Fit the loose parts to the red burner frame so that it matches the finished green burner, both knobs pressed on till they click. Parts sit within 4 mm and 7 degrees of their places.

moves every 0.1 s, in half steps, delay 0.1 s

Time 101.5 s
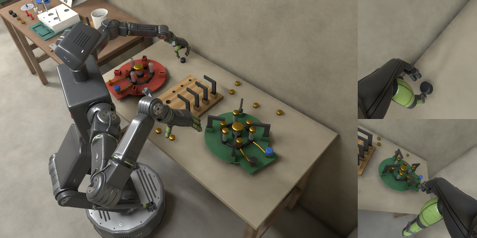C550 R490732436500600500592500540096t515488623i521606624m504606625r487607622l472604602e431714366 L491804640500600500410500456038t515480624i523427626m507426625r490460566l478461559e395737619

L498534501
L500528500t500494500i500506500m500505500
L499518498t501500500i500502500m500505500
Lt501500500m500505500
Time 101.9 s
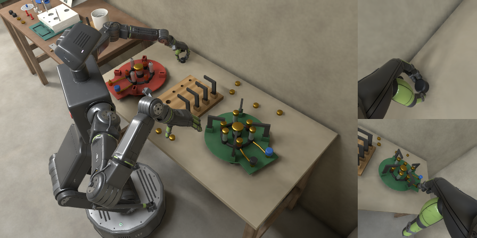C550 R490732436500600500592500540096t515488623i521606624m504606625r487607622l472604602e431714366 L491810640500600500410500456030t514476625i523431626m506431625r490460566l478461559e396740618

L500506500t501492499i500506499m500503499
L500504500t502476493i499513496m499507496r500500498l501500498
Lt503463486i498518494m499513494r500500497
Lt504461484i497520493m499515493r500500497l501500497
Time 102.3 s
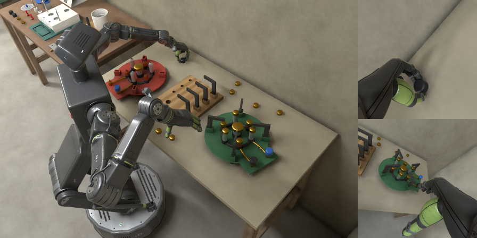C550 R490732436500600500592500540096t515488623i521606624m504606625r487607622l472604602e431714366 L491811640500600500410500456027t515475625i524433626m506434625r490460565l479461559e397741618

L498500501i497521493m500516493r500500497
L498494501r500500497l501500498
L500482500r500500497l500500498
L500460500t506463484r500500497l500500498
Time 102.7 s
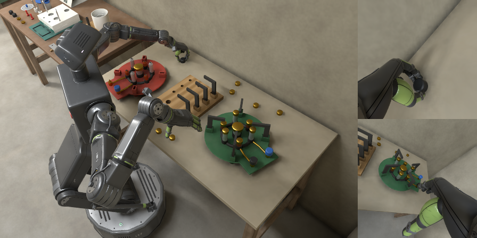C550 R490732436500600500592500540096t515488623i521606624m504606625r487607622l472604602e431714366 L491811640500600500410500456025t513474624i525433626m507434624r490460561l479461556e396740618

L500440500
L499422498r500499497l500499498e493462507
L499410498
L499406498
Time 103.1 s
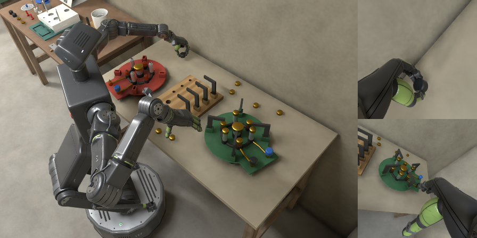C550 R490732436500600500592500540096t515488623i521606624m504606625r487607622l472604602e431713366 L491799640500600500410500456025t514473624i525433626m507434624r490460558l479460553e394735620

L497412500r499499499l500499499
L500426500
L500448500
L500474500t507463484r500498499l500499499
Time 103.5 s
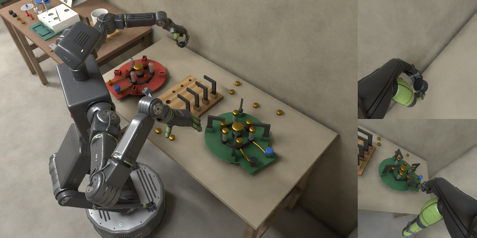C550 R490732436500600500592500540096t515488623i521606624m504606625r487607622l472604602e430713366 L491780640500600500410501456025t514473624i525433626m507434624r490458557l478459552e392729620

L500492500
L499500498
hold
B499499501
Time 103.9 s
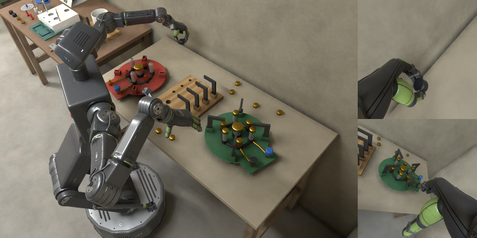C550 R490732436500600500592500540096t515488623i521606624m504606625r487607622l472604602e430713366 L491776640500600500410500456025t515473624i525433626m507434624r490457556l478458551e392727620

B495495507
B486486518
Li496522492m499516494 B476476532
B467468543
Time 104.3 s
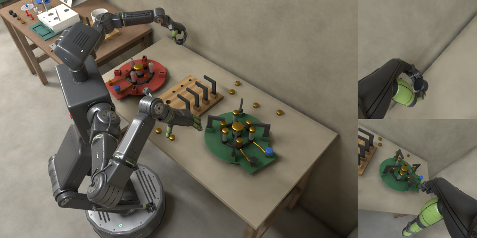C550 R491732437500600500591500542096t515488623i521606624m504606625r487607622l472604602e432713364 L486777640500600500411500454025t515473624i525433626m507434624r490457556l478458551e388727617

B461461551
B458457555
B457456557
B459458555
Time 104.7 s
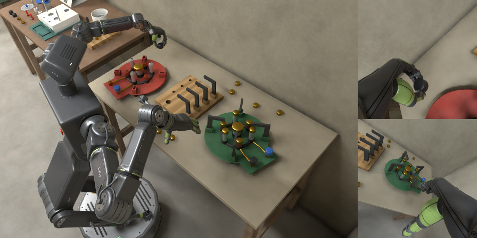C550 R489732430500600500584500555096t515488623i521606624m504606625r487607622l472604602e442713350 L455776631500600500419500441025t515473624i525433626m507434625r490457556l478458551e362727595

B463462550
B469469541
B477478530
B487488517
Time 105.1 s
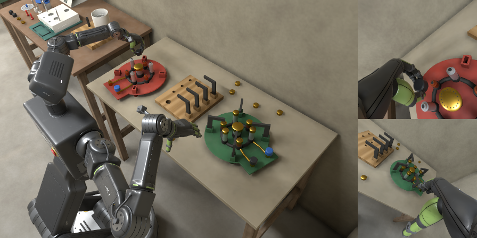C550 R489732424500600500574500567096t515488623i521606624m504606625r487607622l472604602e454713339 L426776617500600501429501430025t515473624i525433626m507434625r490457556l478458551e338727569

hold
hold
L501506504498500501500
hold
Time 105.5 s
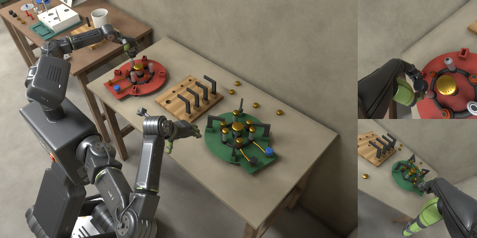C550 R489732423500600500572500569096t515488623i521606624m504606625r487607622l472604602e457713337 L420776615500600500431500428025t515473624i525433626m507434625r490457556l478458551e334727563

hold
hold
hold
L484484487500504500500
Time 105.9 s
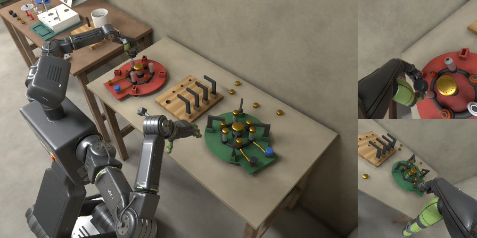C550 R489732423500600500572500569096t515488623i521606624m504606625r487607622l472604602e457713337 L420776615500600500431500428025t515473624i525433626m507434625r490457556l478458551e335727563

L462468468500510500500
L432476443500518500500
L411502423500526500500
L401528416500530500500
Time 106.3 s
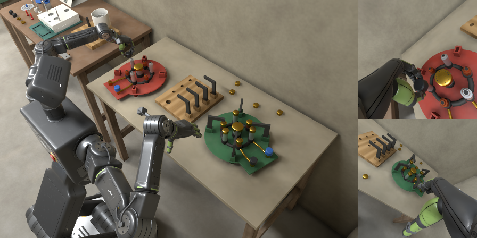C550 R489732423500600500572500569096t515488623i521606624m504606625r487607622l472604602e457713337 L413772608500600500426500433025t515473624i525433626m507434625r490457556l478458551e324726561

L404546416498530501500
L415558425497526500500
L429564438497520500500
L453560457498514501500
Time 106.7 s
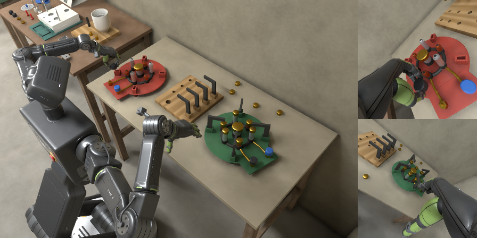C550 R489732423500600500572500569096t515488623i521606624m504606625r487607622l472604602e457713337 L392780591500600501413500450025t515473624i525433626m507434625r490457556l478458551e301729551

L474548477498508501500
L491528491
hold
hold
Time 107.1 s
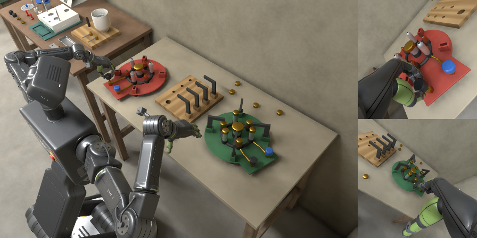C550 R489732423500600500572500569096t515488623i521606624m504606625r487607622l472604602e457713337 L385789585500600500410500456025t515473624i525433626m507434625r490457556l478458551e294729547

hold
Lt506463484i495523492m499515494
hold
hold
L501502502
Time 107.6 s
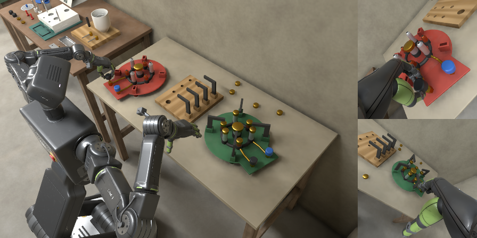C550 R489732423500600500572500569096t515488623i521606624m504606625r487607622l472604602e457713337 L385789585500600500410500456025t516473624i524433626m507434625r490457556l478458551e294729547

hold
hold
hold
L500504500
L500508503
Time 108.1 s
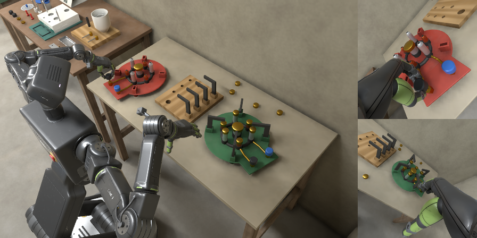C550 R489732423500600500572500569096t515488623i521606624m504606625r487607622l472604602e457713337 L386789586500600500410500456025t517474624i523432626m507434625r490457556l478458551e294729547

L498512504
L498514504
L498514501t503463484
L500514500
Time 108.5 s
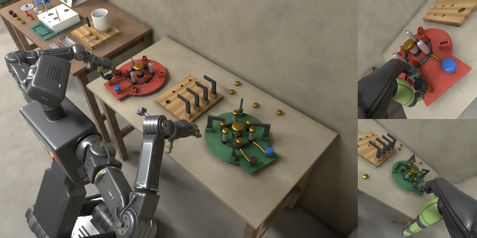C550 R489732423500600500572500569096t515488623i521606624m504606625r487607622l472604602e457713337 L385791586500600500410500456025t517474624i523432626m507434625r490457556l478458551e295729547

L500512500
L500512500
L500514500
L500514500
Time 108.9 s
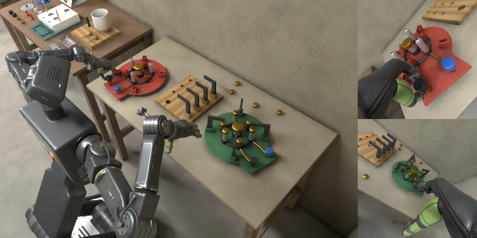C550 R489732423500600500572500569096t515488623i521606624m504606625r487607622l472604602e457713337 L385794586500600500410499456025t516474624i523433626m507434625r490457556l478458551e295729548

L500514500
L500514500
L500514500
L500512500
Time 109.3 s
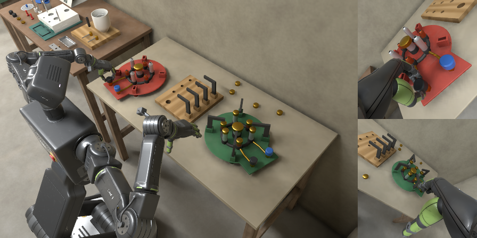C550 R489732423500600500572500569096t515488623i521606624m504606625r487607622l472604602e457713337 L385796586500600500410500456025t516474624i523433626m507434625r490457556l478458551e295730548

L500516500t502463484i497523492
L500520500500500500500
L498524501
L498528501
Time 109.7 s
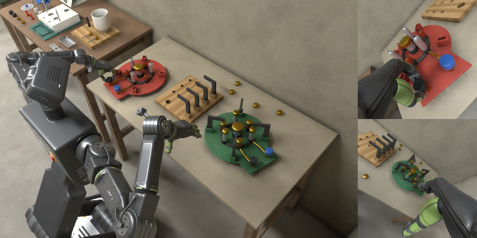C550 R489732423500600500572500569096t515488623i521606624m504606625r487607622l472604602e457713337 L385797586501600501410501456025t515474624i523433626m506435625r490457556l478458551e296730548

L498530501t505462484i498520493m499516493
hold
hold
L497516502
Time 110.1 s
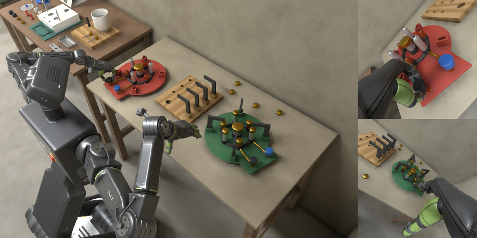C550 R489732423500600500572500569096t515488623i521606624m504606625r487607622l472604602e457713337 L386797586501600501410501456024t515475624i523435625m506436624r490457556l478458551e296730548

L497506502
L498500501
L498496501
L498496501
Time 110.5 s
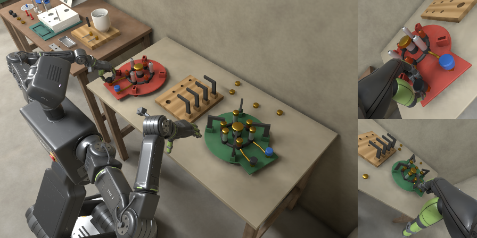C550 R489732423500600500573500569096t515488623i521606624m504606625r487607622l472604602e457713337 L385797586500600500410500456025t515474624i523434626m506435624r490457556l478458551e296730548

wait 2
L500500500t501480494i499511497m500508497
Lt499500500i500501500m500501500
Lt500502500i500498500m500498500
Lt500504500i499496500m500496500
Lt500507500i499492500m500491500r500501502l500501501
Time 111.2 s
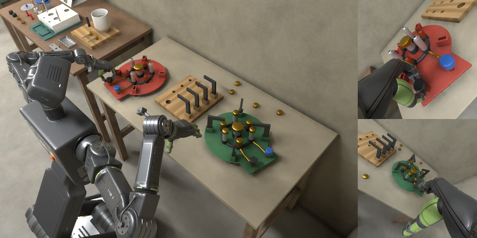C550 R489732423500600500572500569096t515488623i521606624m504606625r487607622l472604602e457713337 L385797586500600500410500456030t515477625i524431626m506433625r490457556l478458551e295730548

L500502500i500493499m500491500r500500504l501502505
Lt500502499i500497499m500496500r500501504l500501503
Lt500499500r500503504l501501505
Li500501500r500503504l501501504
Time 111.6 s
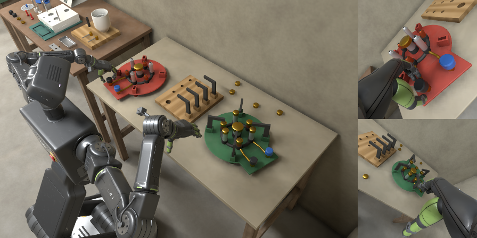C550 R489732423500600500572500569096t515488623i521606624m504606625r487607622l472604602e457713337 L385796586500600500410500456042t515482624i523425625m506425625r490458560l478459554e295730548

Lr500501505
L500488500l500501502
L500464500r500500502
L507444495500502500500t500496499i500501500r500500501l500500501
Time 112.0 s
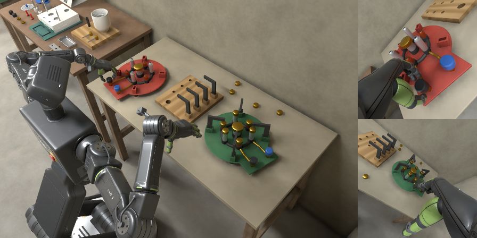C550 R489732423500600500572500569096t515488623i521606624m504606625r487607622l472604602e457713337 L385794586500600500410500456040t515481625i523425625m506426625r490460565l479461559e295730548

L517440486500504500500t501488497i500505499m500505499r500500499l501500499
L541446468500506500500t500495499i500502500m500501500r500500501l501500500
Re501500502 L572458446500512500500t500489498i500506499m500505499r500500498l500500499e537494528
L594474429500516500500t499500501i500500501m500500501r500500501l500500501
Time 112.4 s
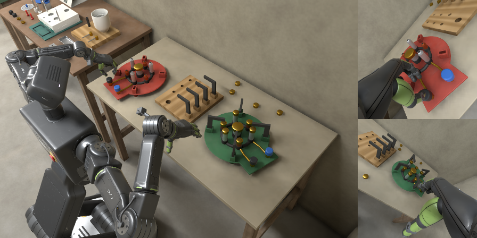C550 R489732423500600500572500569096t515488623i521606624m504606625r487607622l472604602e457713337 L391782581500600500409500459030t516473623i523429625m506428624r490460565l479461559e296729548

L601486421500518500500t499506502i500499501
L599502415498518501500
L599512411500518500500i500499500
L595518409500516500500e596504535
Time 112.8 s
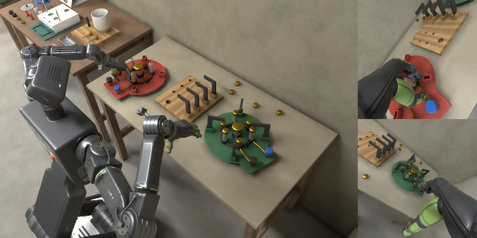C550 R489732423500600500572500569096t515488623i521606624m504606625r487607622l472604602e457713337 L412780564500600500404500472033t515477625i523429626m506429625r490460566l479461559e310729557

L591522406499516498500e598504528
L587524404499518498500
L582526401500518500500
L578524396500518500500
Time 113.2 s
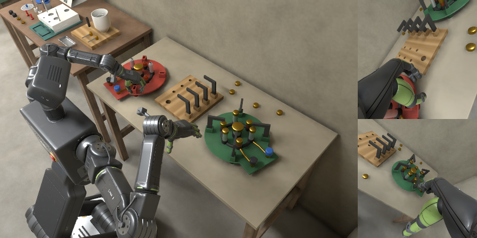C550 R489732423500600500572500569096t515488623i521606624m504606625r487607622l472604602e457713337 L431784543500600500401500484034t514478625i524428625m506429625r490460566l479461560e331730563

L574524394500518500500
L569528393499518498500e610518489
L566532392499516498500e607522481
L559538400502516499500e599528474
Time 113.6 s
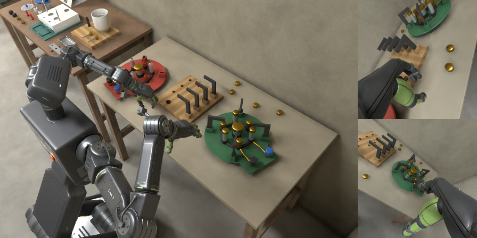C550 R489732423500600500572500569096t515488623i521606624m504606625r487607622l472604602e457713337 L447790520499600500400499497034t514478625i524428625m506429625r490460566l479461560e355735562

L550546411502514499500e587530470
L536546433499510498500
L520546459499506498500
L509532481
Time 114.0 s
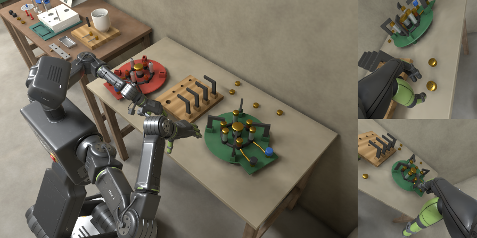C550 R490732423500600500572500569096t515488623i521606624m504606625r487607622l472604602e457714337 L456799502500600500400500506034t515478625i524428625m506429625r490460566l479461560e374741556

hold
L500504500
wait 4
L497502502
hold
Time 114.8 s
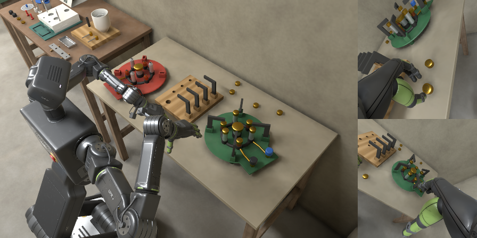C550 R489732423500600500572500569096t515488623i521606624m504606625r487607622l472604602e457714337 L457802501500600500400500507034t515478625i524428625m506429625r490460566l479461560e376744554

hold
L497500500
hold
L498504501
L497516500
L497532500
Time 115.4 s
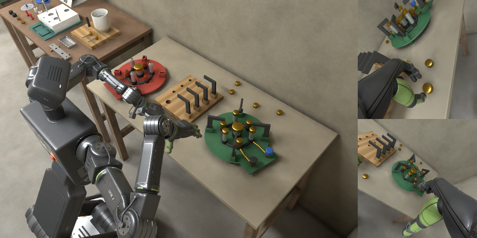C550 R489732423500600500572500569096t515488623i521606624m504606625r487607622l472604602e457713337 L457802501500600500400500507034t515478625i524428625m506429625r490460566l479461560e376744554

L497540500
L497540500t500493500i500505500m500505500
L497532500
L498522501t500493500i500505500m500505500
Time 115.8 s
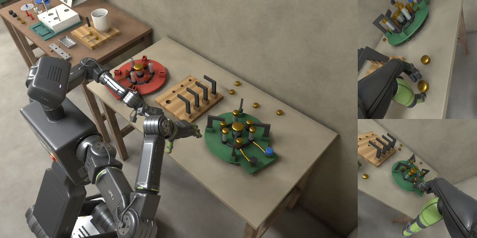C550 R489732423500600500572500569096t515488623i521606624m504606625r487607622l472604602e457713337 L457809501500600500400500507032t515477625i524429626m506430625r490460566l479461560e375749553

L498512501t500499500i500501500m500505500
Lt501494498i500503499m500502499
Lt502485496i499507498m500504498r500499498l500499498
Lt502477492i499511497m500508496r500500497l501500497
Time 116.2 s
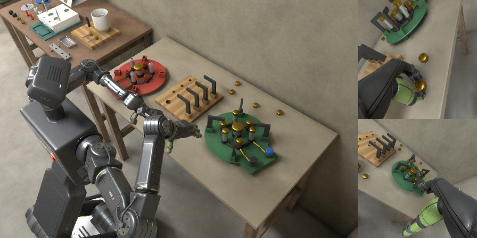C550 R489732423500600500572500569096t515488623i521606624m504606625r487607622l472604602e457713337 L457811501500600500400500507024t515473625i524432626m506434626r490460566l479461560e375751553

L500502500t502476492i498511497m500509496r500500497l501500497
Li498512496m500510496r500500497l501500497
L500498500i498512497r500500497
L498478501r500500497l500500498
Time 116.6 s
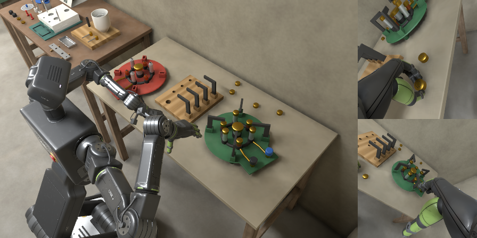C550 R489732423500600500572500569096t515488623i521606624m504606625r487607622l472604602e457714337 L457812501500600500400500507021t515470624i524433625m506434625r490460562l479461556e375751553

L496454508r500500497l500500498
L491436539500494500500e481448521
L484432570500488500500r500499497l500499498
L476438598500482500500
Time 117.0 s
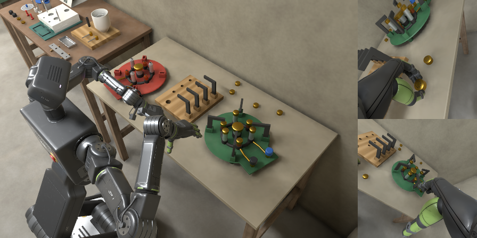C550 R489732423500600500572500569096t515488623i521606624m504606625r487607622l472604602e457713337 L456803504500600500400500505021t514470624i524433625m506434625r490460559l479460553e373745555

L470450614498480501500
L469460622500480500500r499499499l500499499
L469466625500480500500
L471468626500478500500e435472512
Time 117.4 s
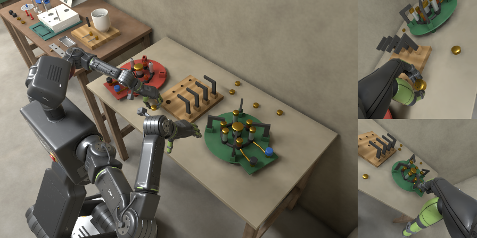C550 R489732423500600500572500569096t515488623i521606624m504606625r487607622l472604602e457713337 L451791527500600500400500491021t514471624i524433625m506434625r490459557l478459552e359736561

L470468627500478500500t503478493r500498499l500499499e444468508
L469470625500478500500
L469470625500478500500
L470476624501478502500
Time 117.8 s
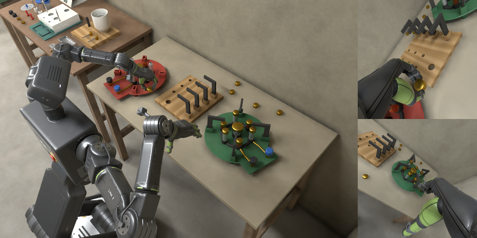C550 R489732423500600500572500569096t515488623i521606624m504606625r487607622l472604602e457713337 L445784555500600500403500475021t515471624i524433625m506434625r490457556l478458551e346731563

L470484624501478502500
L472506613502480499500
L477528595502484499500
L486540559500490500500e499512498
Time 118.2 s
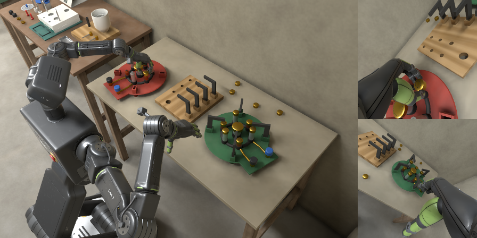C550 R489732423500600500572500569096t515488623i521606624m504606625r487607622l472604602e457713337 L440781581500600500408500460021t515471624i524433625m506434625r490457556l478458551e341730563

L493540525e502510499
L499528506e503502500
Re504506502 Le500502500
hold
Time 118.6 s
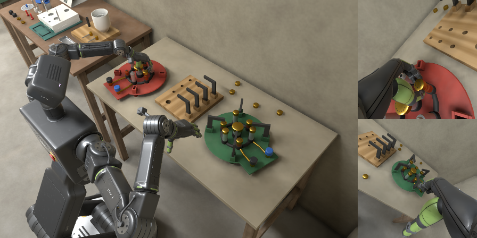C550 R489732424500600500572500569096t515488623i521606624m504606625r487607622l472604602e457713337 L438789589500600499410499456021t515471624i524433625m506434625r490457556l478458551e341733563

L499500498502500499500
hold
hold
hold
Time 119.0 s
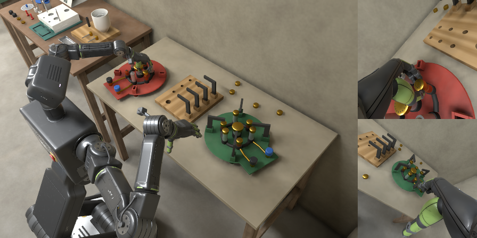C550 R489732423500600500572500569096t515488623i521606624m504606625r487607622l472604602e457713337 L438789589500600500410500456021t515471624i524433625m506434625r490457556l478458551e341733563

hold
L499500498
hold
L500500500
L500500500
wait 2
L499502498
L496506498
L496510498
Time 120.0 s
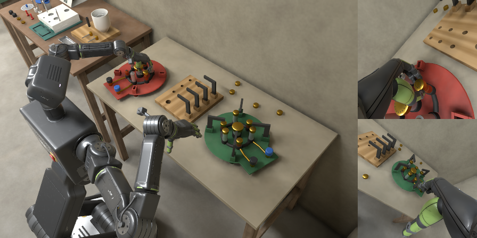C550 R489732423500600500572500569096t515488623i521606624m504606625r487607622l472604602e457713337 L438789589500600500410500456021t515471624i524433625m506434625r490457556l478458551e341733563

L497510500
L497510500
L497512500
L499514498
